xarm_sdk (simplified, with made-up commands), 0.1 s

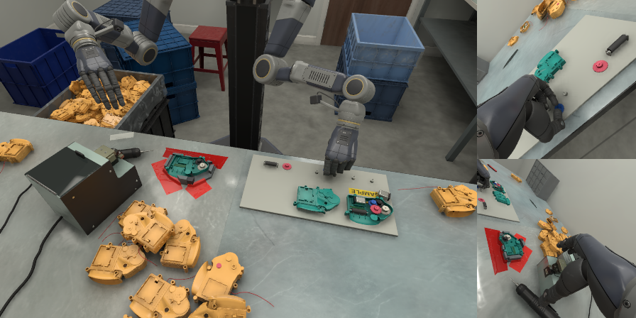R 513 -240 193, 24 24 -94, 66 67 34, 96, tips 15 -12 123, 21 106 124, 4 106 125, -13 107 122, -28 104 102. L 474 353 11, 0 0 -100, -98 17 0, 1, tips 18 -34 106, 19 -56 108, 7 -44 68, -9 -40 61, -21 -40 55. Base. Camera 1067 217 611, -69 -15 -71, -22 98 0
right.set_servo_cartesian([513.1, -239.6, 193.1, 160.0, -0.2, 135.1])
right.set_gripper_position(850)
right.move_thumb(14.9, -12.0, 123.1)
right.move_index(21.1, 105.6, 124.2)
right.move_middle(4.0, 106.3, 125.3)
right.move_ring(-12.5, 106.7, 121.6)
right.move_little(-28.1, 104.4, 102.2)
left.set_servo_cartesian([474.4, 353.1, 10.5, 179.8, 0.1, -100.0])
left.set_gripper_position(8)
left.move_thumb(18.0, -34.1, 106.2)
left.move_index(18.9, -56.3, 107.9)
left.move_middle(6.6, -43.9, 68.2)
left.move_ring(-9.5, -39.9, 60.8)
left.move_little(-20.9, -39.6, 54.9)
base.move(0.0, 0.0, 0.0)

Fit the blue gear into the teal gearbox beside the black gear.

right.set_servo_cartesian([513.2, -239.5, 193.1, 160.0, -0.2, 135.1])
left.set_servo_cartesian([474.4, 353.2, 12.0, 179.8, 0.1, -100.0])
left.set_gripper_position(5)
left.move_thumb(18.6, -38.3, 104.1)
left.move_index(19.5, -52.2, 105.8)
left.move_middle(6.6, -43.9, 66.1)
left.move_ring(-9.5, -39.9, 59.6)
left.move_little(-20.7, -39.6, 53.6)
